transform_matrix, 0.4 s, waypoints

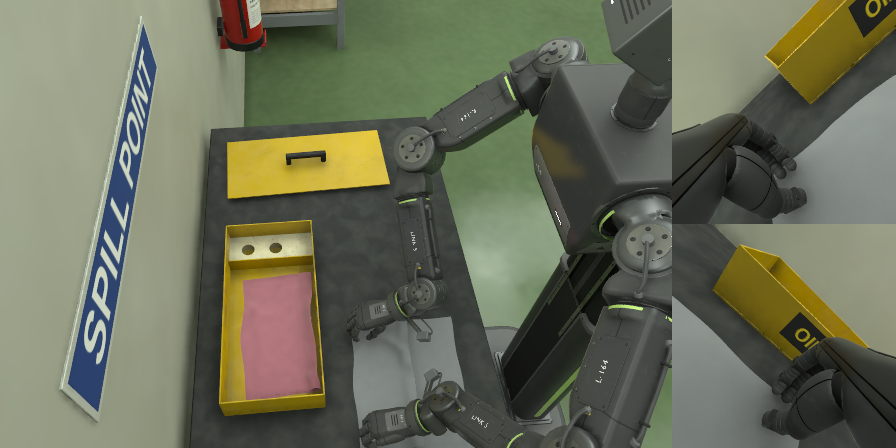R 448 75 17, 20 1 -98, 98 2 20, 16, tips 12 22 105, 17 51 105, 3 51 105, -11 52 102, -23 54 91. L 444 282 17, 20 0 -98, -98 -2 -20, 18, tips 12 -21 105, 18 -51 106, 3 -52 106, -11 -52 103, -23 -54 92. Base. Camera 552 603 1152, -5 -60 -80, -100 7 1
right matrix: -0.021 0.980 0.200 0.448 1.000 0.019 0.012 0.075 0.008 0.200 -0.980 0.017; gripper: 0.016; thumb: 0.012 0.022 0.105; index: 0.017 0.051 0.105; middle: 0.003 0.051 0.105; ring: -0.011 0.052 0.102; little: -0.023 0.054 0.091
left matrix: 0.016 -0.980 0.197 0.444 -1.000 -0.016 0.004 0.282 -0.001 -0.197 -0.980 0.017; gripper: 0.018; thumb: 0.012 -0.021 0.105; index: 0.018 -0.051 0.106; middle: 0.003 -0.052 0.106; ring: -0.011 -0.052 0.103; little: -0.023 -0.054 0.092
base: 0.000 0.000 0.000

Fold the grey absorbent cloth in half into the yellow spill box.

right matrix: -0.020 0.979 0.204 0.466 1.000 0.019 0.008 0.074 0.004 0.204 -0.979 0.013; gripper: 0.014; thumb: 0.013 0.026 0.105; ring: -0.011 0.053 0.102
left matrix: 0.017 -0.979 0.203 0.460 -1.000 -0.016 0.006 0.283 -0.003 -0.203 -0.979 0.012; gripper: 0.009; thumb: 0.013 -0.030 0.104
